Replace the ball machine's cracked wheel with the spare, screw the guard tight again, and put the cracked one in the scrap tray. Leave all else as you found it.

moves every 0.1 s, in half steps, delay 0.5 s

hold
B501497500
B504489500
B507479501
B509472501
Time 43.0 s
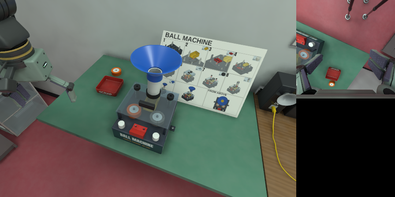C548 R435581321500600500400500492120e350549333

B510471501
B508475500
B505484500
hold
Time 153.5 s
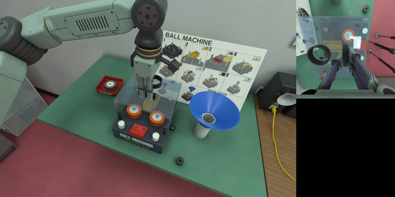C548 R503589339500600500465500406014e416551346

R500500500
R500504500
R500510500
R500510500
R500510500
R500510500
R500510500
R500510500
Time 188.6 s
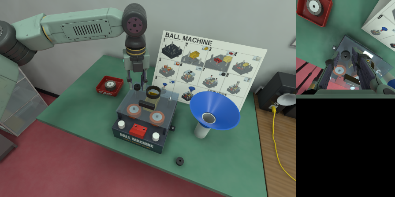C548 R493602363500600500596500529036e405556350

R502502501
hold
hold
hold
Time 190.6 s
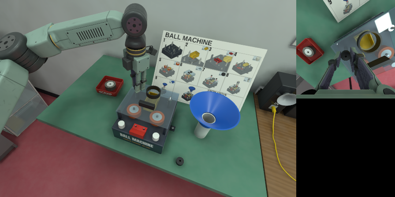C548 R493602363500600500554500416026e406565353

R497500500500614500500
R497500500502614501500
R499500502502616501500e497494498
R498500503500614500500
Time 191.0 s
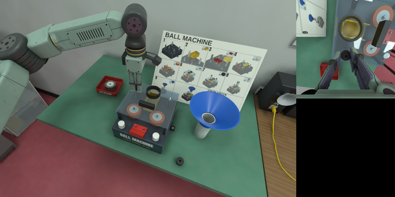C548 R493602362500600500472500404025e406565353

R498500503500616500500e502502501
R498500503500616500500e500500500
R498500503502612501500e495490497
R498500503502592501500
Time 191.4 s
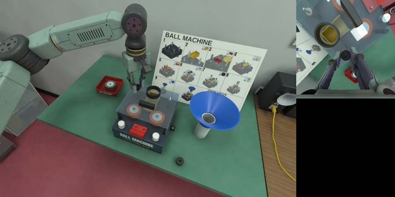C548 R493602362500600500409500458025e407567354

R499500504500568500500
R499500504500556500500
R498500503501552498500
R498500503501532498500
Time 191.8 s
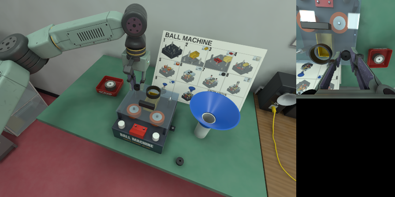C548 R493602362500600499409500540025e407566353

R499500504502514501500
R500500503502504501500
hold
R499500504500504500500
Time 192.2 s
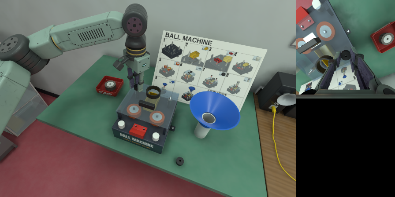C548 R493602362500600499439500579025e407566354

R499500504500528500500
R499500504501550498500
R500500503503538500500
hold
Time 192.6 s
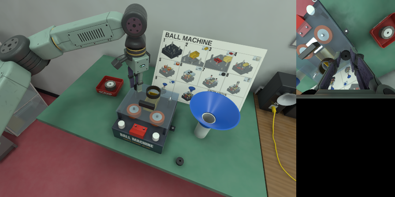C548 R493602362500600499447500585025e407567354

hold
R500500500500500500500
hold
hold
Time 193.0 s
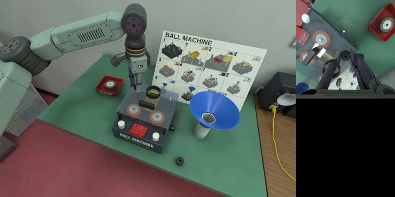C548 R493602362500600499467501594025e407568354

hold
R500500500500500500511
hold
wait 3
R502486501
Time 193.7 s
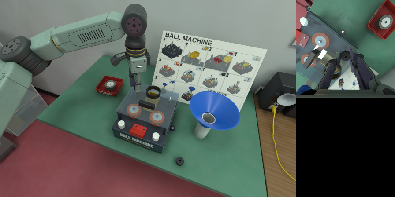C548 R493602362499600500469500595025e407568354

R503468502501500498508
R509452491501484498500
R515442476500460500500
R526440453500438500500
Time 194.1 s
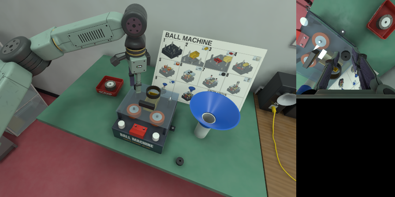C548 R493602362499600500469500595036e407568354

R538444429500422500500
R548458412500414500500
R551476404500412500500
R553498402500410500500
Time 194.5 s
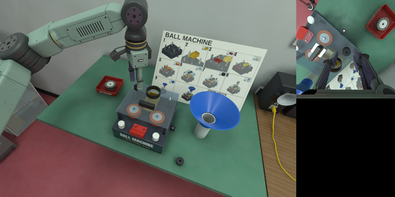C548 R494595361500600500461500592044e409565353

R554516404500410500500
R553532408498412499500e552500483
R553546412498412499500e552512486
R553560420498410499500e555524488
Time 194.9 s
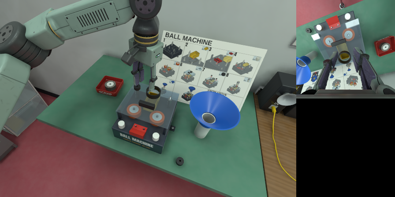C548 R503584345500600500417500556044e416555348

R550568427500412500500e554530490
R549576434500412500500e551526487
R550584440500410497500e554540490
R547584448500414497500e551546490
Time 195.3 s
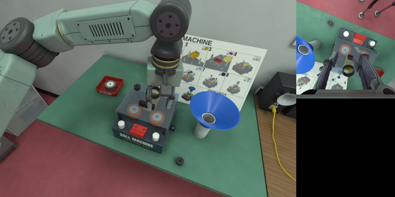C548 R514589325500600500400500493044e427550342

R541584456498420499500
R532564469500438500500
R521540481501460498500
R511520491500480497500
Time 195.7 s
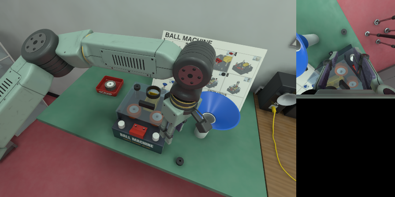C548 R525604310499600500425499434044e440555339

R505512496498490499500
R501504498500496500500
hold
R500500500
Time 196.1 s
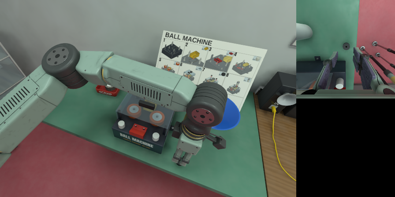C548 R533619301499600500468500405044e450563336

hold
hold
hold
R500516500
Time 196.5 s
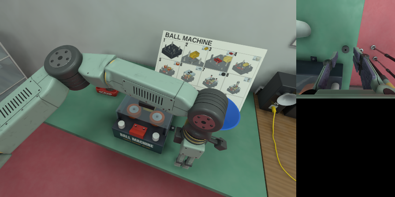C548 R534621300500600500475500403044e451563335

R500534500
R500546500
R500546500
R500536500
R500520500
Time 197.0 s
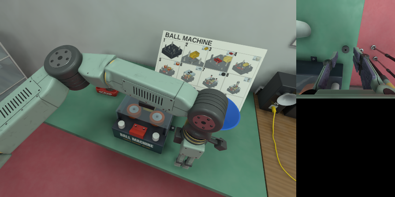C548 R534621300500600500475500403044e451563335

R500510500
hold
hold
R500500500500500500460
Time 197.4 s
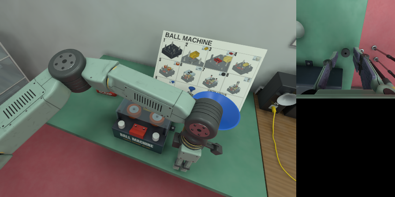C548 R534630300500600500474500403044e452567336

R500500500500500500460
R500500500500500500460
R500500500500500500460
hold
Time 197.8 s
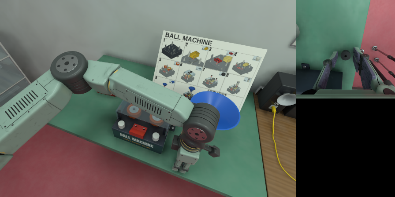C548 R534633300500600500475500403044e452569336

hold
hold
hold
hold
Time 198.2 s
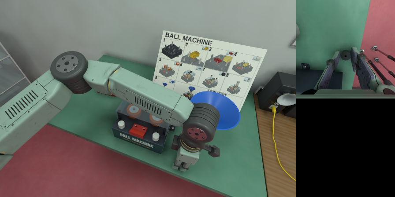C548 R534633300500600500475500403028e452569336

hold
R500482500500494500500
R498460496500480500500
R492438484500450500500
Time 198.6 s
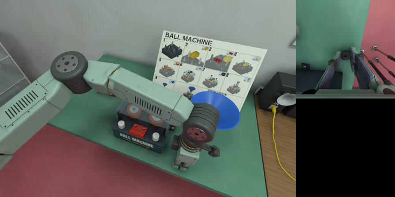C548 R534633300500600500475500403025e452569336

R484420474500418500500e491466491
R476408478500400500500e489468495
R473406493500392500500e483472500
R474410523499388502500e472464502
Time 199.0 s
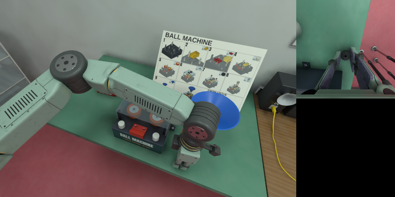C548 R534630300500600500478500402025e452568336

R476422554499388502500e469476510
R482438580499388502500e466482513
R489456595500388503500e467478508
R496472603502388501500e469476505
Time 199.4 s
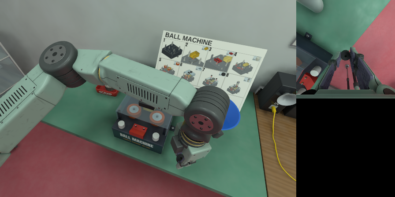C548 R530613296501600500538500408025e449561335

R498480606502386501500e480498510
R501490609500388500500e489510512
R503498610500388500500e493504507
R503504603503392500500e497498500
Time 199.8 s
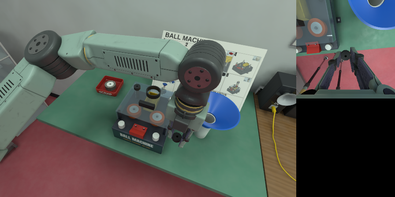C548 R526598308500600500594500466025e443555337

R505508590503404500500
R504510570503426500500
R503510541500454500500
R500508520503476500500
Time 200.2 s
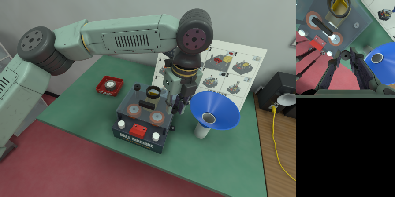C548 R526594331500600499588501547025e438554338

R500504510503488500500
hold
hold
hold
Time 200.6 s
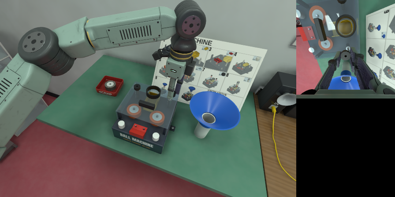C548 R526595349500600499543501590025e439554338

hold
hold
R500502500500494500500
R500506500500482500500
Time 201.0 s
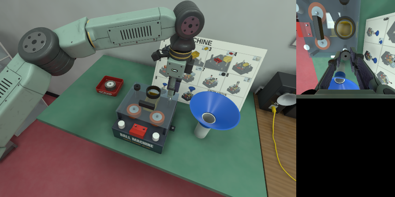C548 R526596351500600500536500593025e439554338

R498508499498480499500
R498510499498488499500
R500510500
R500512500
R500510500
R500510500
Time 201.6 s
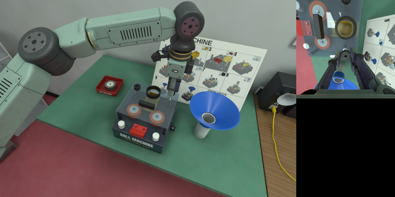C548 R526597351500600501530500595025e439554339

R500508500
R500508500
R500506500
R500504500
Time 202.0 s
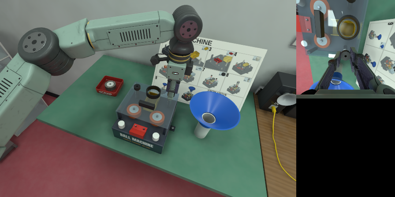C548 R526599350500600500525500597025e438555339

R500504500
hold
hold
R502502501500550500500
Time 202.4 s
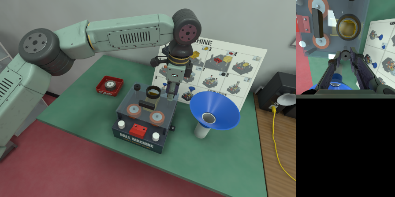C548 R526601350500600500525500597025e437555340

R502502501500598500500
R502502501500616500500
R502502501500618500500
R502502501500620500500
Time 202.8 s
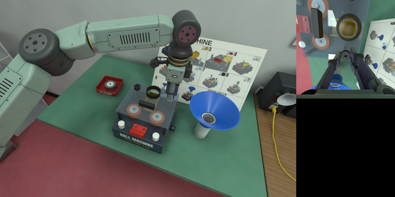C548 R526601350500600500525500597025e437556340

R502502501500620500500
R500502500500620500500
R500502500500622500500
R500502500500622500500
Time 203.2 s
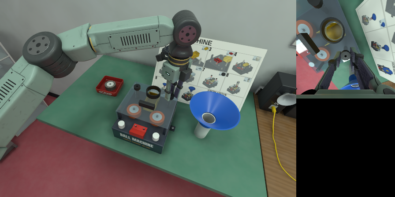C548 R526601350500600500580500560025e438558341

R502502501500618500500
R502502501500620500500
R502502501500618500500
R500502500500620500500
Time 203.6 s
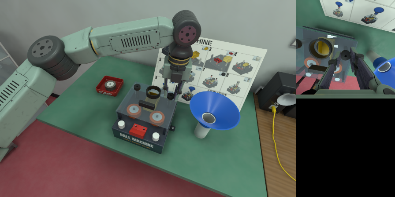C548 R526601350500600500597500476025e438561342

R500502500500618500500
R502502501500618500500
R502502501500620500500
R502502501500618500500
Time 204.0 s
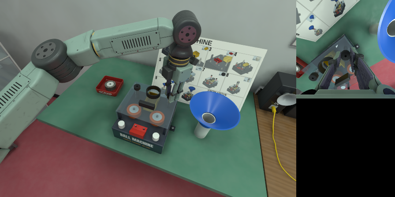C548 R526601350500600500543500410025e439563343

R502500501500620500500
R502500501500618500500
R502500501500620500500e498494499
R502500501500618500500
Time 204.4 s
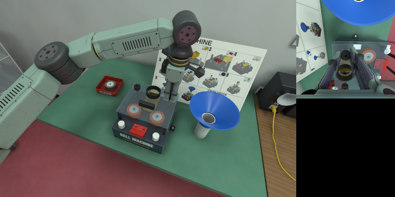C548 R526602350500600500458500409025e440566343

R502500501500618500500
R502500501500620500500
R502500501500620500500
R502500501500620500500
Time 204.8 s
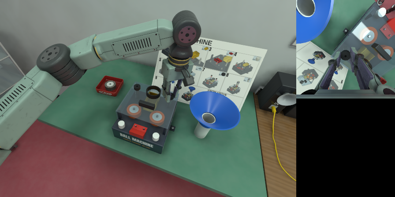C548 R526602350500600500403500476025e440567343

R502500501500610500511
R502500501500572500500
hold
hold
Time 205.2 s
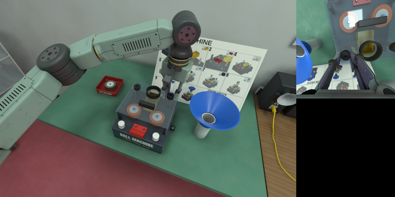C548 R526602350500600500419500559025e440567344

R500500500500492500500
R500500500500452500500
R500500500500408500500
R500500500500388500500
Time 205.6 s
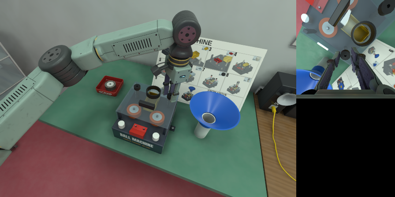C548 R526602351500600500471500596035e440568344

R500500500500386500500
R500500500500384500500
R500500500500382500500
R500500500500382500500
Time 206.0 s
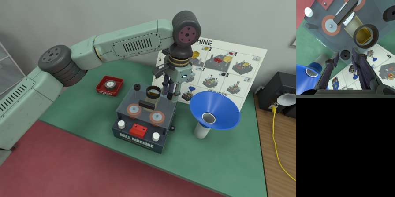C548 R526602350500600500448500586036e440568344

R500500500500384500500
R500500500500384500500
R500500500500382500500
R500498500500382500500
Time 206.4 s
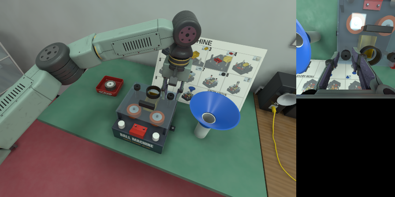C548 R526602350500600500401500517036e440566343

R500500500500384500500
R500500500500384500500
R500500500500382500500
R500500500500384500500
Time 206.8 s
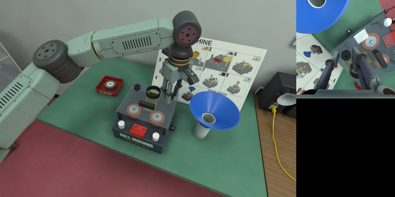C548 R526602350500600500423500436036e439564343

R500500500500384500500
R500500500500386500500
R498500499500382500500
R500498500500384500500
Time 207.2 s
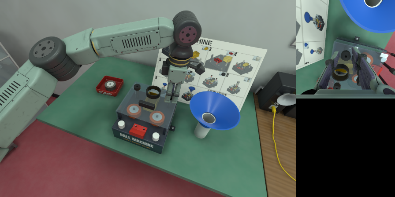C548 R526602350500600500499500400036e439562342

R499500502500384500500
R500500500500384500500
R500500500500382500500
R500500500500384500500e502502501
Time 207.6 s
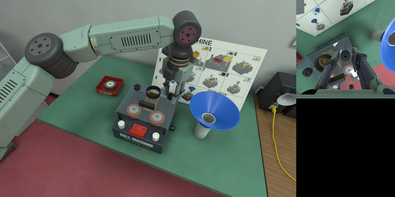C548 R526602350500600500576500435036e438559341

R500500500500390500487
R500502500500432500500
R500500500500476500500
R500500500
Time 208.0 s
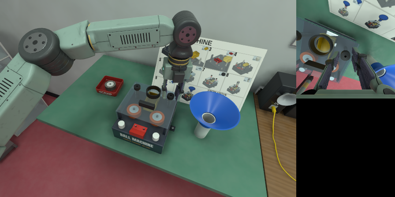C548 R526602350500600500599500515036e437555340

hold
hold
R502500501500508500500
R502500501500548500500
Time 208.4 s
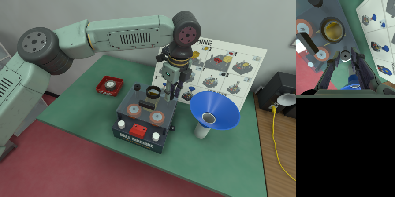C548 R526602350500600500571500571028e437555340

R502500501500592500500
R502500501500616500500
R502500501500622500500
R502500501498622499500
R502500501498620499500
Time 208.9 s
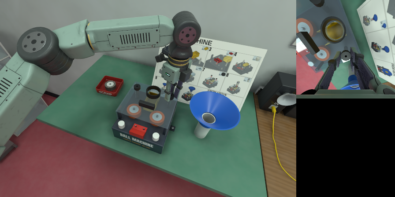C548 R526602350500600500572500570026e437555340

R502498501501620498500
R503498500501620498500
R503498500498622499500
R503498500498618499500
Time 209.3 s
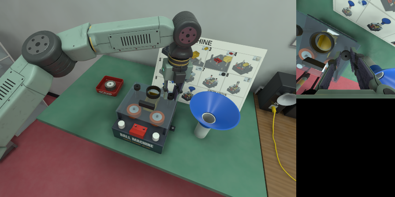C548 R526602350499600500600501502026e438558341

R503498500500620500500
R501498498500620500500
R501498498498618499500
R501498498498620499500
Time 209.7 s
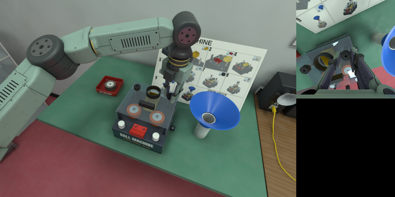C548 R526602350500600500566500425026e438561342

R500498500498618499500
R500498500500618500500
R500498500500618500500
R500498500500618500500
